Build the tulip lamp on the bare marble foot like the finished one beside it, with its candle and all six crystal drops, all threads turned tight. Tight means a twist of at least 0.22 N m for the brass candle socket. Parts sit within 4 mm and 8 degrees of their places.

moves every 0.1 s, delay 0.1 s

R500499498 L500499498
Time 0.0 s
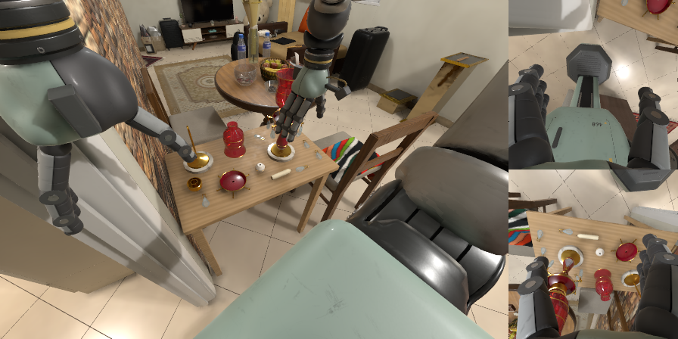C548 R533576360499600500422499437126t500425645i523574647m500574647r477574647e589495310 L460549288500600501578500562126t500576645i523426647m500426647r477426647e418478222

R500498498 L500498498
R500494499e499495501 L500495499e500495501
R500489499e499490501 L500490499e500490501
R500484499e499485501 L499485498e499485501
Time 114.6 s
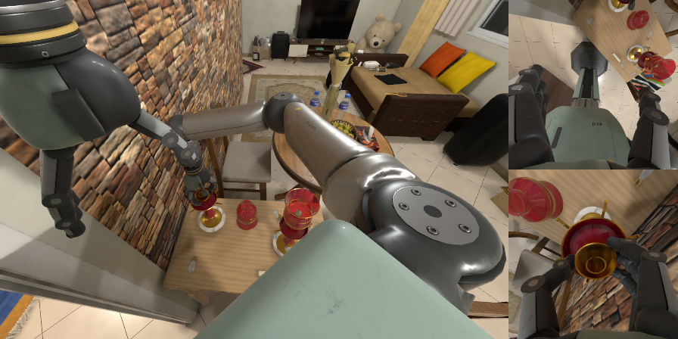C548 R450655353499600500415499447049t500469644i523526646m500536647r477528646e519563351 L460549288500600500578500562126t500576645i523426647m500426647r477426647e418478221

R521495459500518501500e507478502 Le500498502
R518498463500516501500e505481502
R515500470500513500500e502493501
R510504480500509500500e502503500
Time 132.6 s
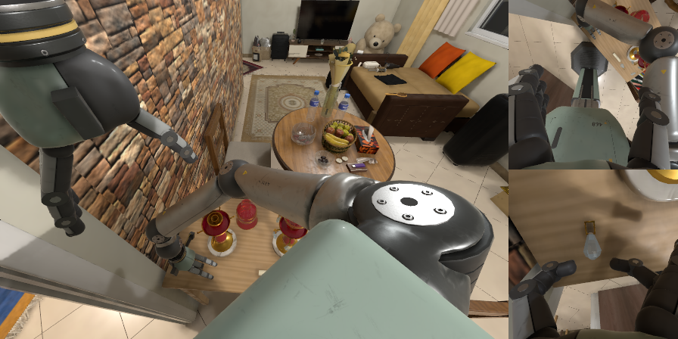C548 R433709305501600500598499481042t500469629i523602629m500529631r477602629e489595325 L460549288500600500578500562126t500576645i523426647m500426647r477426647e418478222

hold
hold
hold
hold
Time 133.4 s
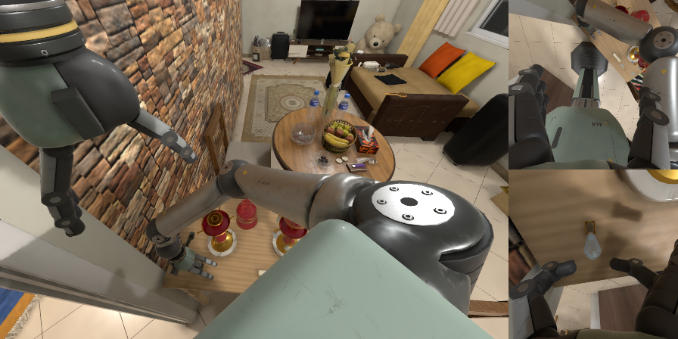C548 R433709305501600501598499481042t500469629i523602629m500529631r477602629e489595325 L460549288500600500578500562126t500576645i523426647m500426647r477426647e418478222

hold
hold
hold
hold
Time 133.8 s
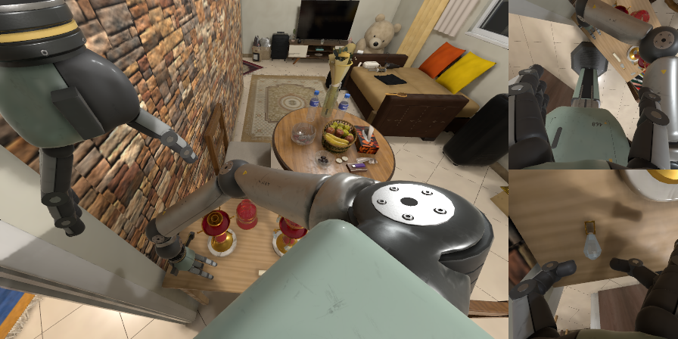C548 R433709305501600500598499481042t500469629i523602629m500529631r477602629e489595325 L460549288500600500578500562126t500576645i523426647m500426647r477426647e418478222

hold
hold
R501504500t500501500
R501509501t500504499i500499501m500496499r500499501
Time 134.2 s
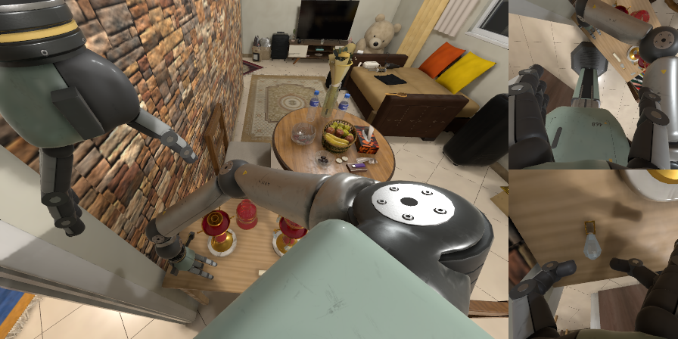C548 R433709305501600501598499481042t500469629i523602629m500529631r477602629e489595325 L460549288500600500578500562126t500576645i523426647m500426647r477426647e418478222

R502513501500499500500t500502500i500501500m500499500r500500499
R501515501m500499500
R501512500r500501499
R501507500
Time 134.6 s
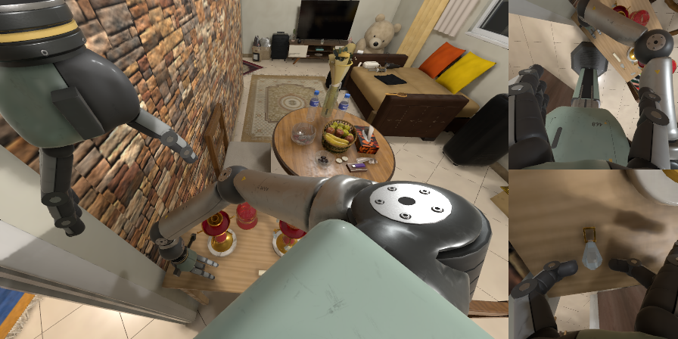C548 R433716306501600500598499482039t500471629i523603629m500527630r477602629e488598322 L460549288500600500578500562126t500576645i523426647m500426647r477426647e418478222

hold
hold
hold
R501500500t500504500i500501499m500497500
R501501500t500505500m500495500
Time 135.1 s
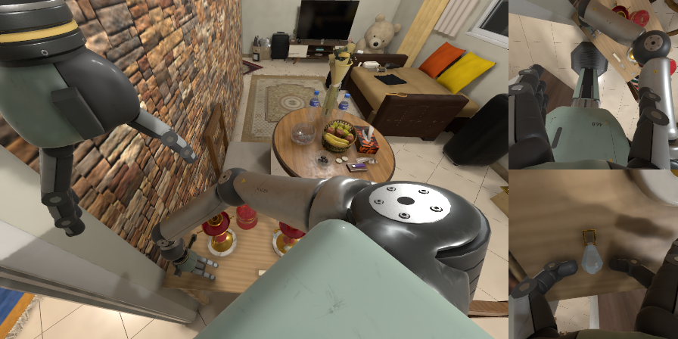C548 R433717306501600501598499482038t500471629i523602630m500527630r477603629e488599321 L460549288500600500578500562126t500576645i523426647m500426647r477426647e418478222

Rm500495500
Rt500504500m500495500
Rm500495500
Rt500503500m500495500
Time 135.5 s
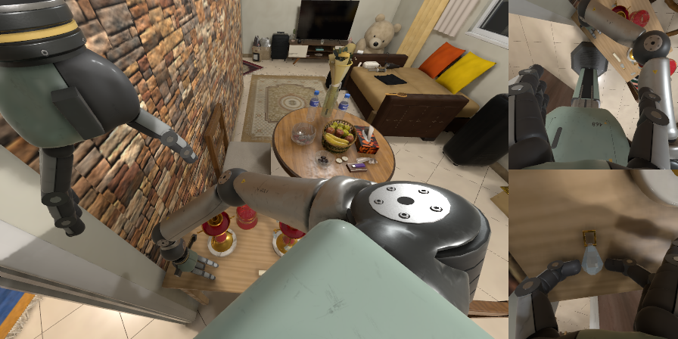C548 R433717306501600501598499482028t500476629i523601630m500521630r477603629e488599321 L460549288500600501578500562126t500576645i523426647m500426647r477426647e418478222

Rt500503500m500495500
Rt500500499i500501499m500498499r500499501
Rt500501498i500498502m500496497r500495504
Ri500495504r500494505
Rt500504499i500494505m500495498r500494505
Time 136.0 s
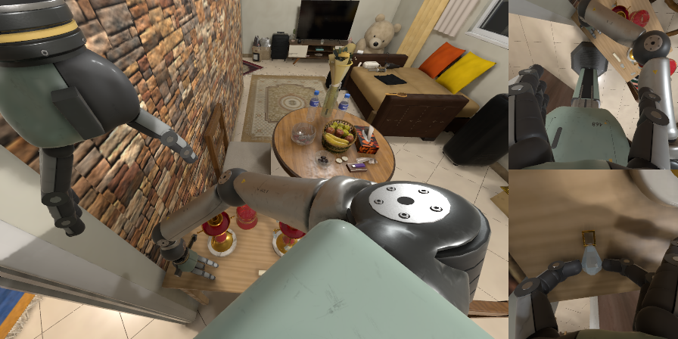C548 R433717306501600501598499482024t500476629i523600632m500518630r477600631e488599321 L460549288500600500578500562126t500576645i523426647m500426647r477426647e418478222

R500499499i500494505r500494505
Ri500494505r500494505
R500499499m500495499r500494505
R500497499r500493505
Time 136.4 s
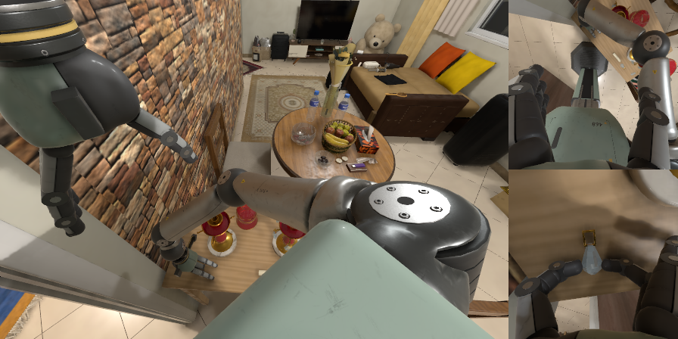C548 R433717306501600501598499482023t500477629i523595635m500518630r477596635e488599321 L460549288500600501578500562126t500576645i523426647m500426647r477426647e418478222

R500494499r500495503
R497486496501499501500t500503499m500495499r500497502
R494477491503499500500t500504499r500496502
R492466487505498499500r500495503
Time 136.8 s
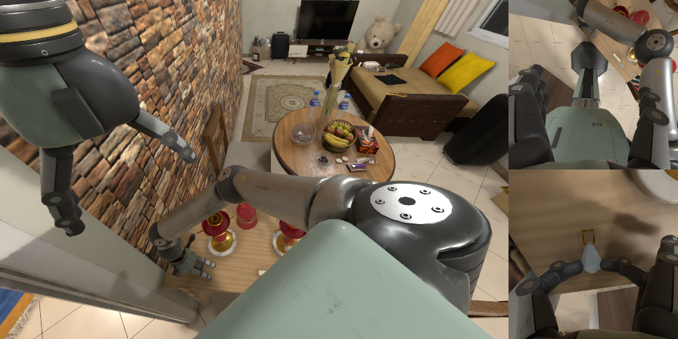C548 R432713305501600502598499482020t500478629i523592638m500516630r477591639e488597322 L460549288500600500578500562126t500576645i523426647m500426647r477426647e418478222

R492457484507498499500m500495498
R495449488509503500500r500496502
R500445495510510501500e488468506
R505445508509521502500r500497501e488456510
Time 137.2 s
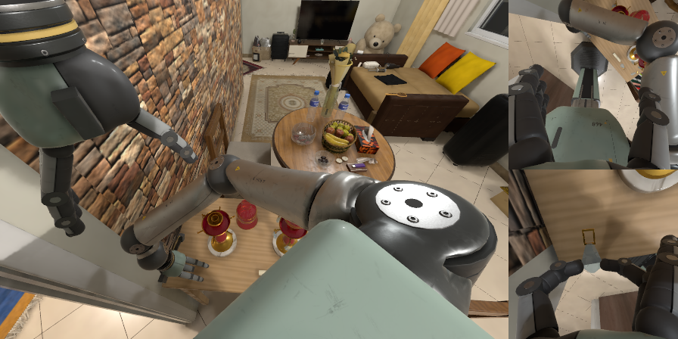C548 R430694300502599512598501480020t500478629i523592638m500516631r477585642e483589323 L460549288500600501578500562126t500576645i523426647m500426647r477426647e419478222

R509447520508532503500e490446512
R510454530505540503500e496447513
R509463534503542504500e501452512
R508475531502537504500e506466511
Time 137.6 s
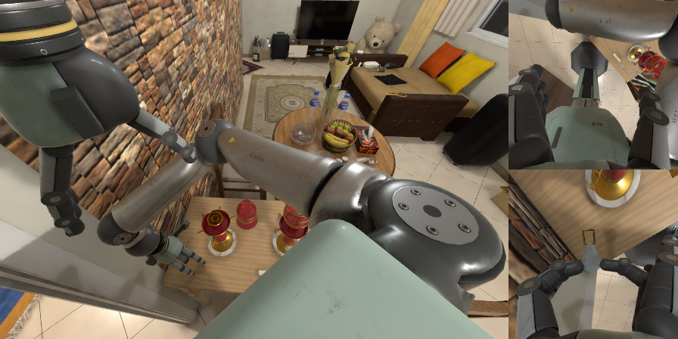C548 R433672309506598520577509436020t500479629i523592638m500516631r477582643e480568329 L460549288500600501578500562126t500576645i523426647m500426647r477426647e418478222

R506484524502529504500e506479508
R504494513501518502500e503489503
R502500504500509501500e498495499
Re498497498
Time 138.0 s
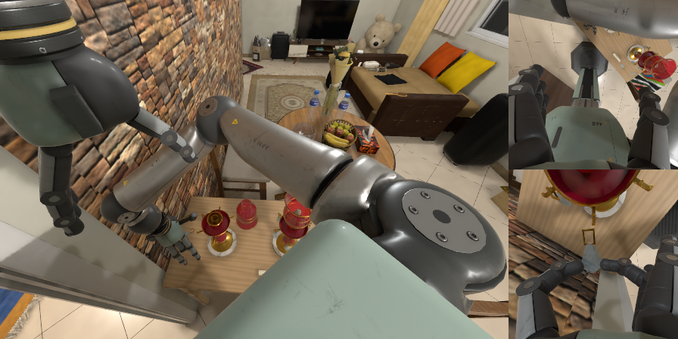C548 R435667318509598519548513413020t500479629i523592638m500516631r477582643e482557332 L460549288500600500578500562126t500576645i523426647m500426647r477426647e418478222

hold
hold
R501499500
hold
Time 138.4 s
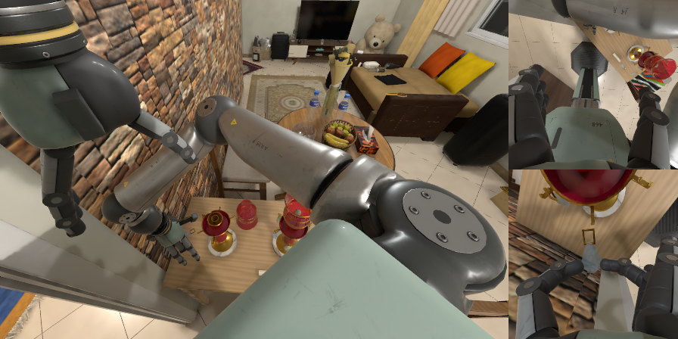C548 R435668318509598519547513412020t500479629i523592638m500516631r477582643e482556332 L460549288500600501578500562126t500576645i523426647m500426647r477426647e418478222

hold
R503502500498501499500
R504506501495502498500
R505510502493503496500
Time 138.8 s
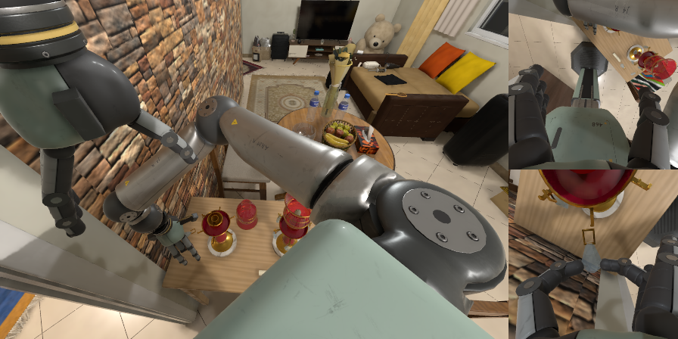C548 R436668318510598517546510412020t500479629i523592638m500516631r477582643e482557332 L460549288500600501578500562126t500576645i523426647m500426647r477426647e418478222

R506512502492503496500
R505512501494502497500
R503511500
R503513500
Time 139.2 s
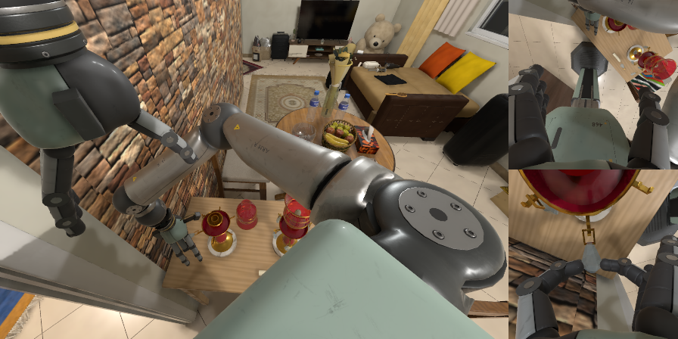C548 R438674319515599507543500410020t500479629i523592638m500516631r477582643e483561333 L460549288500600500578500562126t500576645i523426647m500426647r477426647e418478222

R504514501
R505512501
R505508501
R503504500
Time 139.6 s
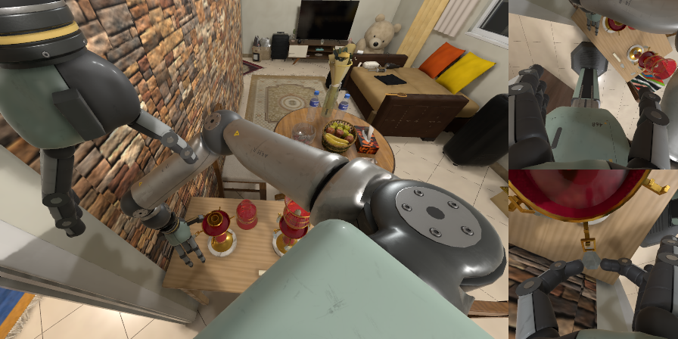C548 R439679320515599507543500410021t500478629i523592638m500517631r477582643e484565333 L460549288500600501578500562126t500576645i523426647m500426647r477426647e418478222

R501501500
hold
Rt500503498
Rt500502499m500496498r500501500
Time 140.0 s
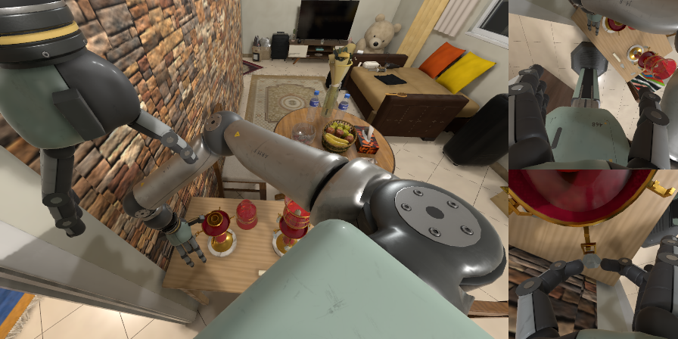C548 R439680320515599507543500410021t500478629i523592638m500517631r477582643e484565333 L460549288500600500578500562126t500576645i523426647m500426647r477426647e418478222

Rt500501500m500499500
Rt500499500m500501500r500499500
Rr500499500
Rt500499500m500502500
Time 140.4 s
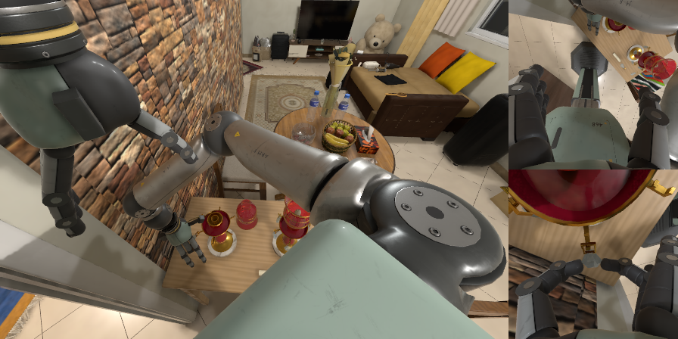C548 R439680320515599507543500410022t500478629i523592638m500517631r477582643e484565333 L460549288500600500578500562126t500576645i523426647m500426647r477426647e418478222

Rt500498500
Rt500497500i500503498m500504500r500506497
Rt500494500i500507495m500507500r500513493
Rt500492500m500510499r500515491
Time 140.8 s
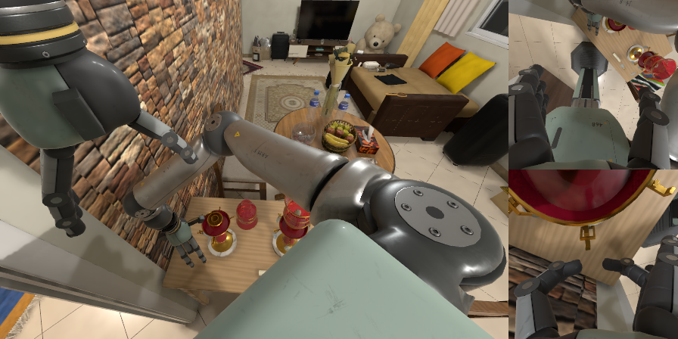C548 R439680320515599507543500410027t500476629i523593637m500520631r477586641e484565333 L460549288500600500578500562126t500576645i523426647m500426647r477426647e418478222

Rr500512491
Rt500497500i500504497
Rr500504496
Ri500504496
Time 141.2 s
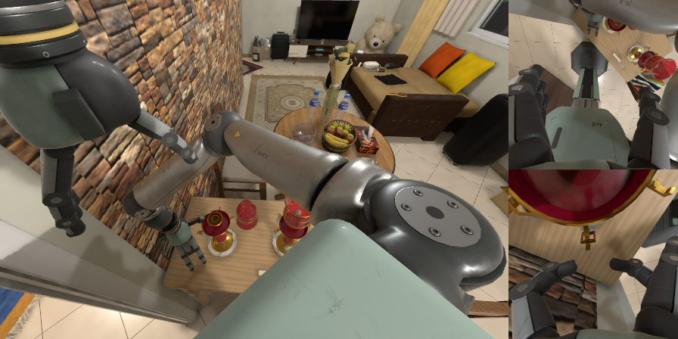C548 R439680320515599507543500410042t500470629i523598633m500529630r477598634e484565333 L460549288500600500578500562126t500576645i523426647m500426647r477426647e418478222

Ri500504496
hold
hold
hold
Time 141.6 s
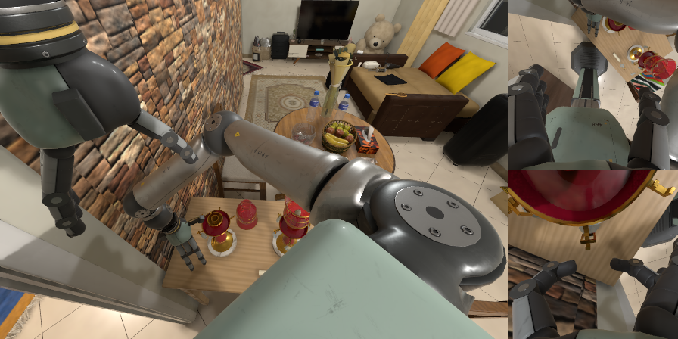C548 R439680320515599507543500410042t500470629i523602629m500529630r477597634e484565333 L460549288500600500578500562126t500576645i523426647m500426647r477426647e418478222

hold
R501499499
R501495499r500504496
R501488499499499500500
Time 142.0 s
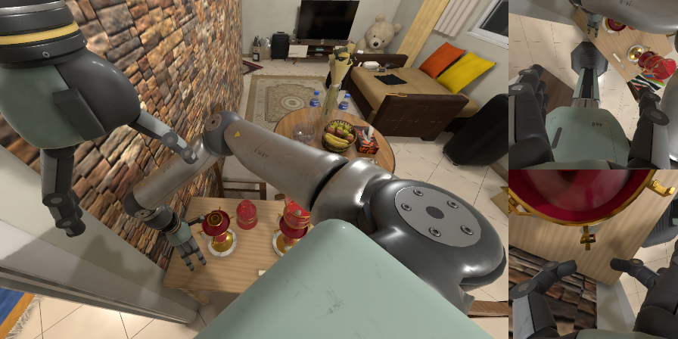C548 R439680320515599507543500410042t500470629i523602629m500529630r477597634e484565333 L460549288500600500578500562126t500576645i523426647m500426647r477426647e418478222

R501476500499497500500
R503466503499496500500
R509459510498494500500r500504497
R517458518496492500500
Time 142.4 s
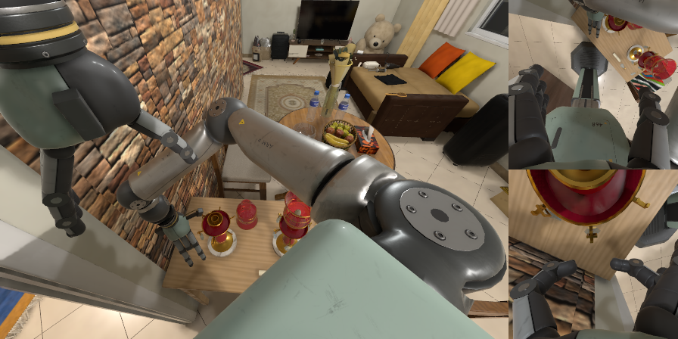C548 R440669321515599506547499412042t500470629i523603629m500529630r477597634e486559335 L460549288500600501578500562126t500576645i523426647m500426647r477426647e418478222

R528463529495492499500e532469521
R535471537494492498500r500504496
R541479541493492498500
R545487540493492498500r500504497
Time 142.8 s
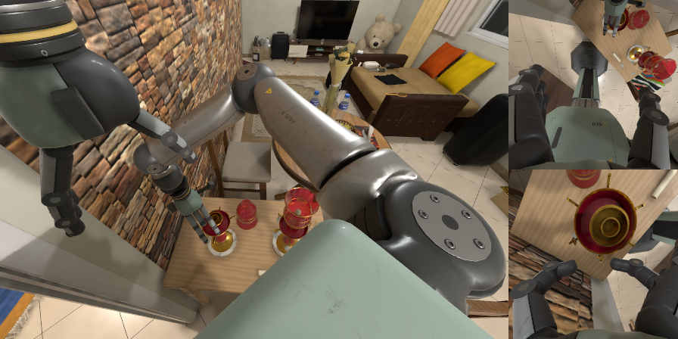C548 R452654334515599500558491419042t500470629i523603629m500529630r477600632e500546345 L460549288500600500578500562126t500576645i523426647m500426647r477426647e418478222

R548496537493491499500r500503498
R550505534494491499500r500503497
R551514531494492499500e538501510
R552518529494492499500r500502498
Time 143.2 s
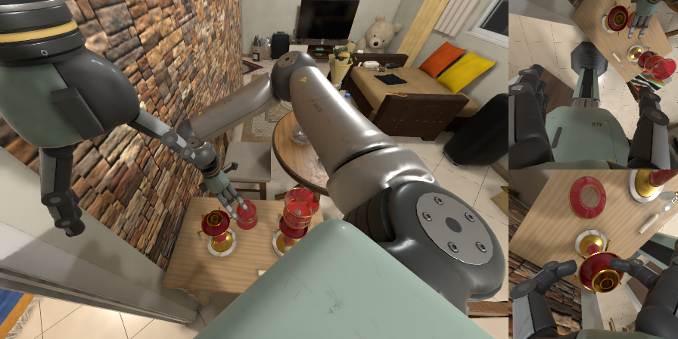C548 R473654349516598492568483429042t500470629i523603629m500529630r477601631e521543352 L460549288500600500578500562126t500576645i523426647m500426647r477426647e418478222

R553519529495492500500e539514507
R552520528496492501500e542517506
R554520528497492501500e542520503
R554520529498492502500e541519500
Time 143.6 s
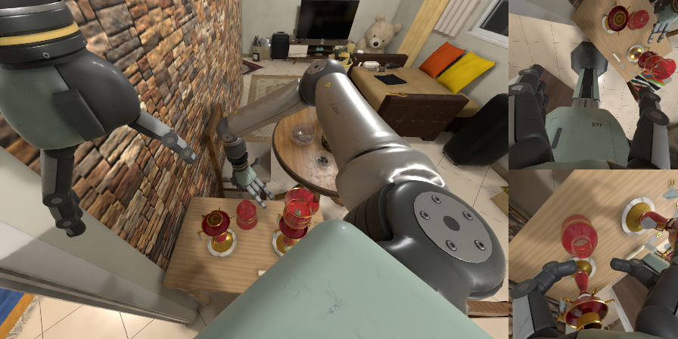C548 R496663362517598487576479439042t500470629i523603629m500529630r477601631e539548355 L460549288500600501578500562126t500576645i523426647m500426647r477426647e418478222

R553519527498492503500e541518498
R554519526500491503500e540517495
R553521518501491504500e542517492
R550522508502492505500e545517488
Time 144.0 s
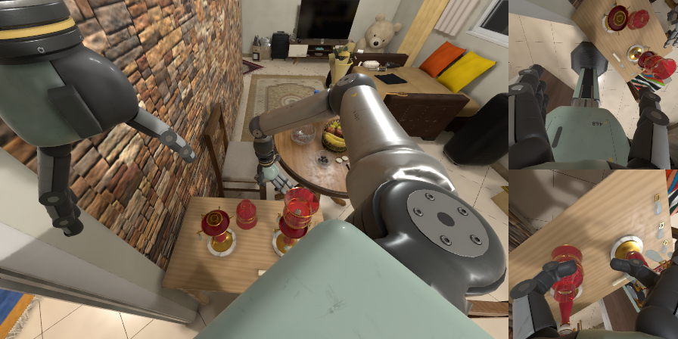C548 R520672374514598487584482449042t500470629i523603629m500529630r477601631e557555354 L460549288500600500578500562126t500576645i523426647m500426647r477426647e418478222

R550524493503492505500e550516483
R548525481503491505500e550512479
R547526471503491505500e550511475
R547527466504491505500
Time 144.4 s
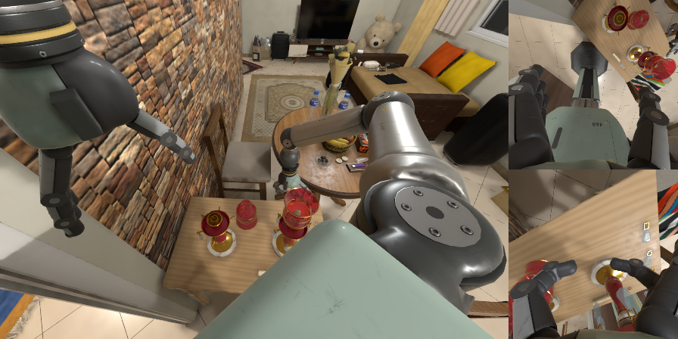C548 R541683370507599492591490460042t500470629i523603629m500529630r477601631e578562347 L460549288500600500578500562126t500576645i523426647m500426647r477426647e417478222

R546527465504492505500
R545527464503492504500
R543528465503491503500
R539528469503492502500
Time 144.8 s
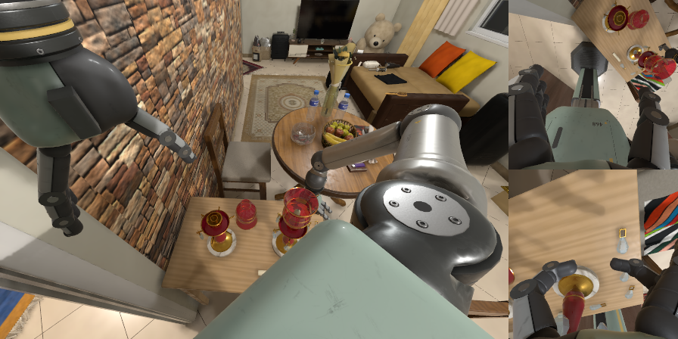C548 R560696355502600498596498472042t500470629i523603629m500529630r477601631e596564335 L459549288500600500578500562126t500576645i523426647m500426647r477426647e417478222

R532526475501493501500
R523522481501495500500
R511515489500497500500
R505509495500498500500e499507499
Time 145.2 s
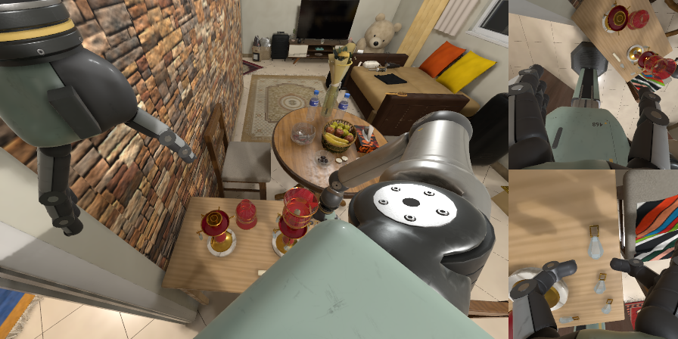C548 R572706346501600501598499481042t500470629i523603629m500529630r477601631e600565331 L459549288500600500578500562126t500576645i523426647m500426647r477426647e417478222

Re500504499
R501500498
hold
hold
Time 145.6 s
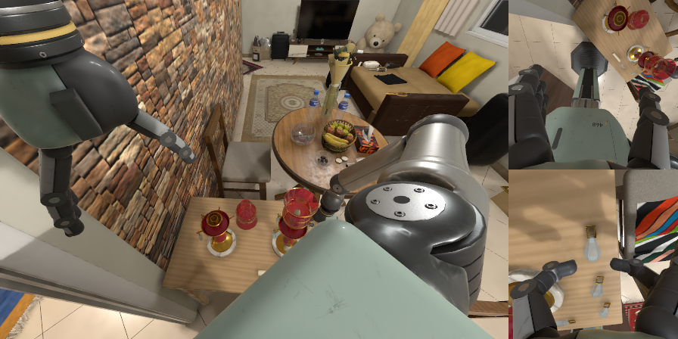C548 R573708346501600501598499482042t500470629i523603629m500529630r477601631e600567331 L459549288500600500578500562126t500576645i523426647m500426647r477426647e417478222

hold
hold
hold
R499499499
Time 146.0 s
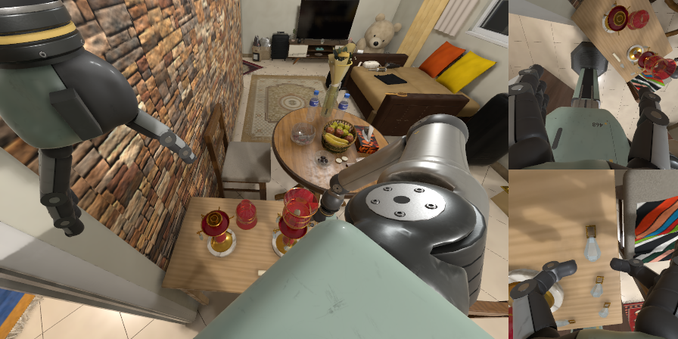C548 R573708346501600500598499482042t500470629i523603629m500529630r477601631e600567331 L459549288500600500578500562126t500576645i523426647m500426647r477426647e417478222

hold
hold
hold
R500504498500501500500t500501500m500499500r500501499
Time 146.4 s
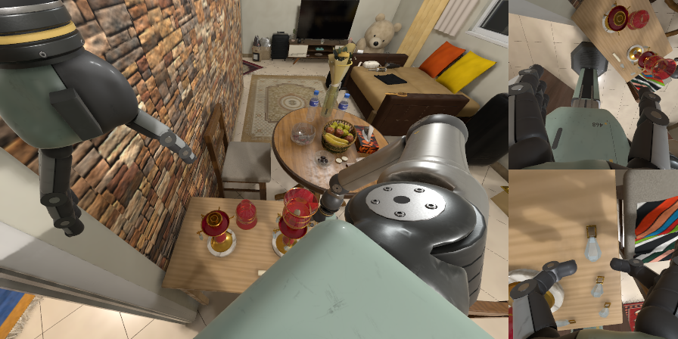C548 R573708346501600500598499482042t500470629i523603629m500529630r477601631e600567331 L459549288500600500578500562126t500576645i523426647m500426647r477426647e417478222

R500510497500502500500t500503499i500498502m500496499
R500515497500502500500t500501500i500500501m500499500r500502498
R500517498501502501500t500502499m500498499r500502498
R500513497t500499500m500500501r500503497
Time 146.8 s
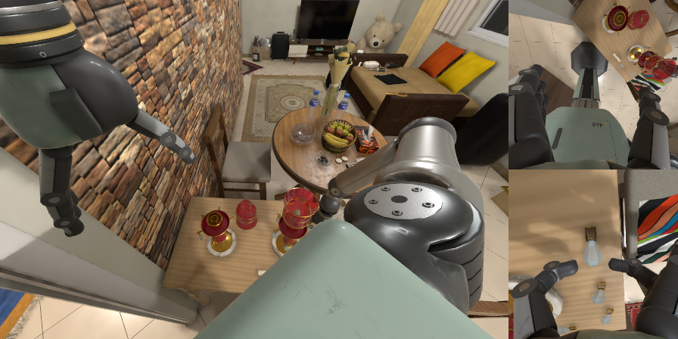C548 R573713345501600500598499480039t500471629i523603629m500527630r477600631e597570333 L459549288500600500578500562126t500576645i523426647m500426647r477426647e417478222

R500508498t500499500
Ri500502498
hold
R499499499
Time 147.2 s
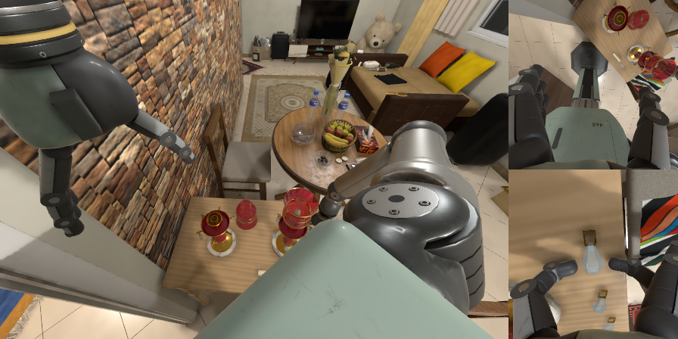C548 R573717345500600501598500479039t500470629i523601631m500527631r477600631e595573334 L459549288500600500578500562126t500576645i523426647m500426647r477426647e417478222

Rt500501500
hold
hold
R500500499t500504500i500502498m500496500r500503498
Rt500505500m500495500
